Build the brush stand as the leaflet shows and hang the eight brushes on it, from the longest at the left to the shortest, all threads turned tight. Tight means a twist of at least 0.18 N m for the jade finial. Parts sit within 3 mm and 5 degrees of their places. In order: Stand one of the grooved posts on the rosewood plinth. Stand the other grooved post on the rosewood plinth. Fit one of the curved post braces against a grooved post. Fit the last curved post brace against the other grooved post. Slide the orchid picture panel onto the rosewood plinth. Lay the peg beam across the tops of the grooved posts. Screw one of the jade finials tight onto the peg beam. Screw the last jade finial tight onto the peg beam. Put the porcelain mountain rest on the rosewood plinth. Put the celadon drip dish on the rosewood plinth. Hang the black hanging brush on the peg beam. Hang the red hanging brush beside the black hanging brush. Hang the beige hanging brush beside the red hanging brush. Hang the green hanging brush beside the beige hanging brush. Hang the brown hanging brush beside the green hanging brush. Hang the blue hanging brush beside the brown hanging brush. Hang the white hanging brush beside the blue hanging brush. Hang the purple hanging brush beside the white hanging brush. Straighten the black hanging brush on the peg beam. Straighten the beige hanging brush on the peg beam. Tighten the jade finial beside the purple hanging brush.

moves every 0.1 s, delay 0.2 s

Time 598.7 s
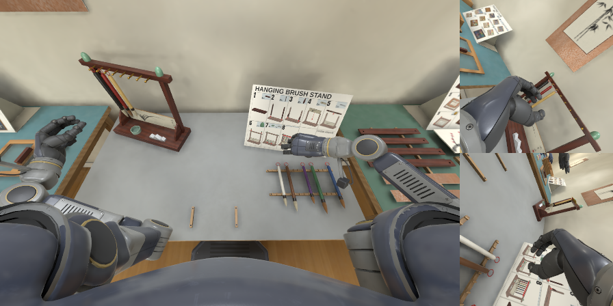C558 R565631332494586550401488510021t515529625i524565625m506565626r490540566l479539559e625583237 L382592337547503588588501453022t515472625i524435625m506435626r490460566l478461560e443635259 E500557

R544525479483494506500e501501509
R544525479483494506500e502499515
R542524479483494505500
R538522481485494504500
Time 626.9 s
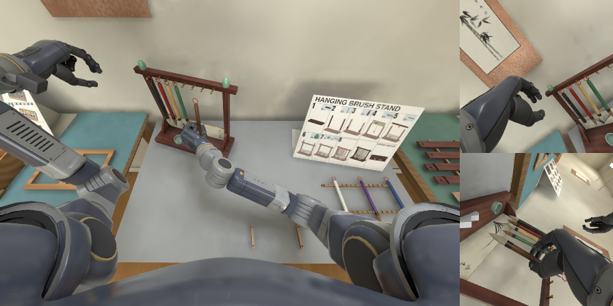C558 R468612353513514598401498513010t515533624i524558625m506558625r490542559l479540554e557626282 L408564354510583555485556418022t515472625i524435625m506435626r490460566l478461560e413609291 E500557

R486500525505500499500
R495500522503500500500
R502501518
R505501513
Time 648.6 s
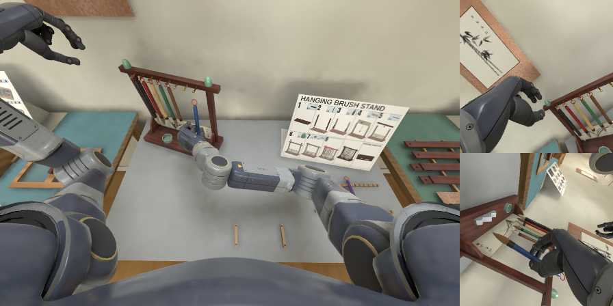C558 R470611346516527595401502516009t515534624i524558625m507559625r490541559l479540554e564616294 L408549354510583555485556418022t515472625i524435625m506435626r490460566l478461560e407596297 E500557

R465504530515504499500e462486510
R474504528512503499500e469487507
R486502525508502499500
R496501522505502499500
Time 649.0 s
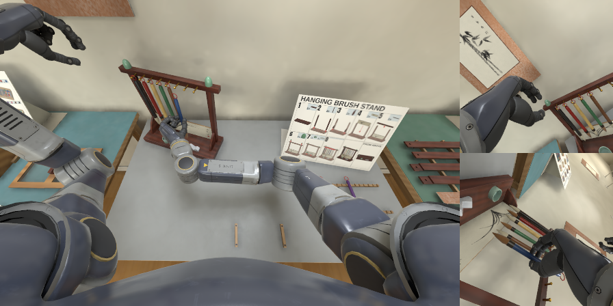C558 R454612359523505597403500523009t515534624i524558625m507559625r490541559l479540554e547611300 L408550354510583555485556418022t515472625i524435625m506435626r490460566l478461560e407596297 E500557

R503501518
R505500513
R504500508
hold
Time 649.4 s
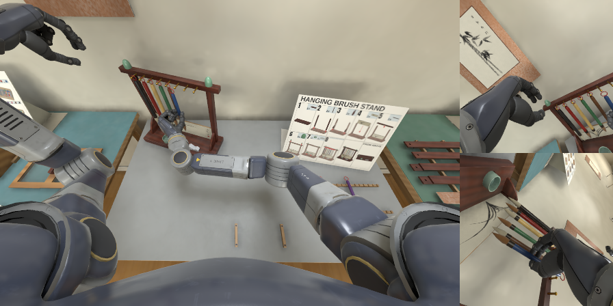C558 R452612368525499597403499525009t515534624i524558625m507559625r490541559l479540554e541607302 L408550354510583555485556418022t515472625i524435625m506435626r490460566l478461560e407596297 E500557

hold
hold
R502499499
Rt502507498i499496499
hold
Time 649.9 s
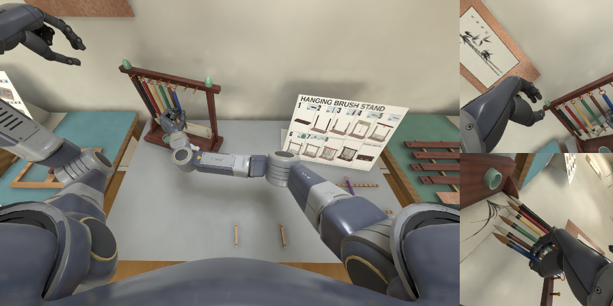C558 R452612369525499597403499525009t515534624i524558625m507559625r490541559l479540554e542607302 L408550354510583555485556418022t515472625i524435625m506435626r490460566l478461560e407596297 E500557

R502499500
R503499503500501501500
R504499506
R505499507
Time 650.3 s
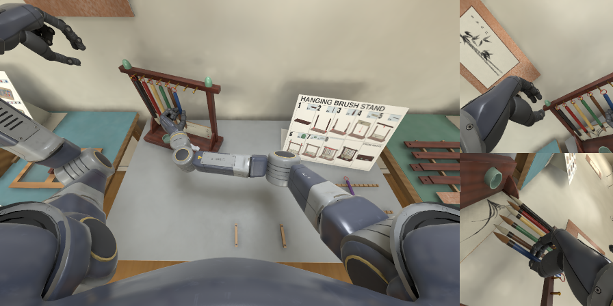C558 R453613370526499597403499526009t516534624i524559626m507559625r490541559l479540554e542607302 L408550354510583555485556418022t515472625i524435625m506435626r490460566l478461560e407596297 E500557

R505499508
R504500507
R503501504
R502502502
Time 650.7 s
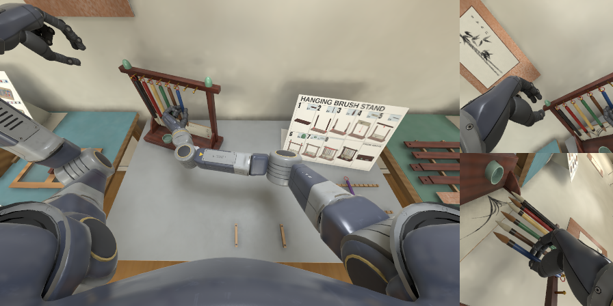C558 R454613374526499597403499526009t516534624i524559626m507559625r490541559l479540554e543606303 L408550354510583555485556418022t515472625i524435625m506435626r490460566l478461560e407596297 E500557

R501503500
R501502499
hold
hold
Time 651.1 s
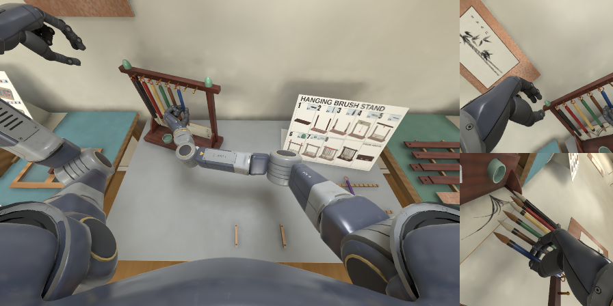C558 R455614374526499597403499526009t515534624i524558626m507559625r490541559l479540554e543607303 L408550354510583555485556418022t515472625i524435625m506435626r490460566l478461560e407596297 E500557

hold
hold
hold
hold
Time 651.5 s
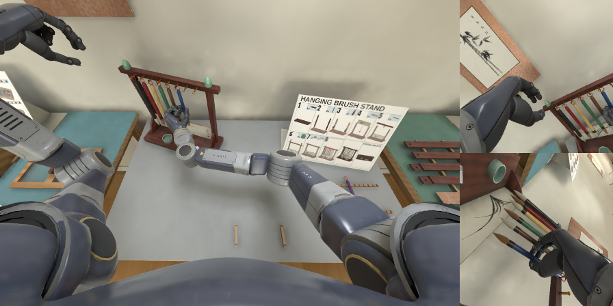C558 R455614375526499597403499526009t515534624i524558626m507559625r490541559l479540554e543607303 L408550354510583555485556418022t515472625i524435625m506435626r490460566l478461560e407596297 E500557

hold
hold
hold
hold
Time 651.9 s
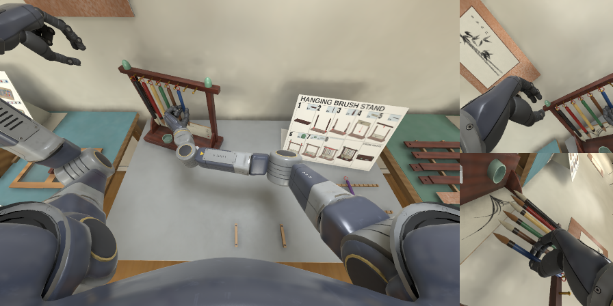C558 R455614375526499597403499526009t515534624i524558626m507559625r490541559l479540554e543607303 L408550354510583555485556418022t515472625i524435625m506435626r490460566l478461560e407596297 E500557

hold
hold
hold
hold
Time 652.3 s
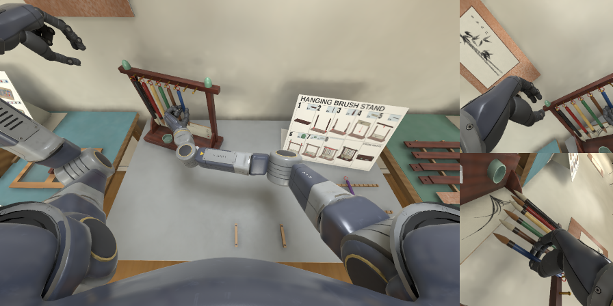C558 R455614375526499597403499526009t515534624i524558626m507559625r490541559l479540554e543607303 L408550354510583555485556418022t515472625i524435625m506435626r490460566l478461560e407596297 E500557

hold
hold
hold
R501499499
R501498499
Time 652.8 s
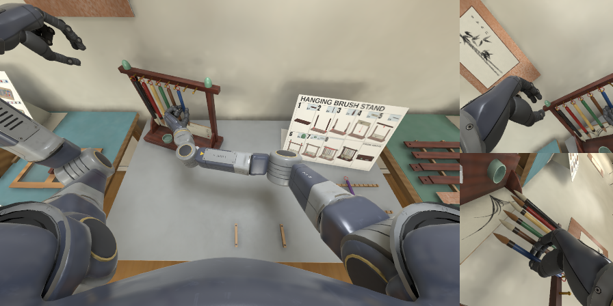C558 R455614375526499597403499526009t515534624i524558626m507559625r490541559l479540554e543607303 L408550354510583555485556418022t515472625i524435625m506435626r490460566l478461560e407596297 E500557

hold
R501497499
hold
Rt500507498
hold
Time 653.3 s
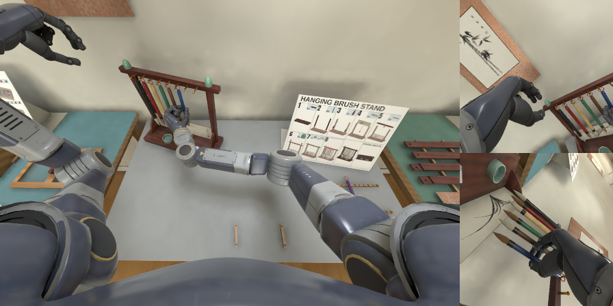C558 R455613374526499597403499526009t516534624i524558626m507559625r490541559l479540554e543607303 L408550354510583555485556418022t515472625i524435625m506435626r490460566l478461560e407596297 E500557

hold
hold
hold
R502499499
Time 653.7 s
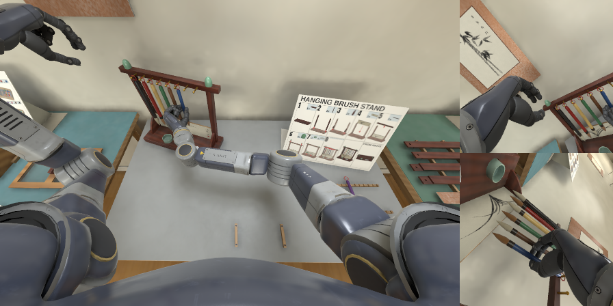C558 R455613374526499597403499526009t515534624i524558626m507559625r490541559l479540554e543606303 L408550354510583555485556418022t515472625i524435625m506435626r490460566l478461560e407596297 E500557

hold
hold
hold
hold
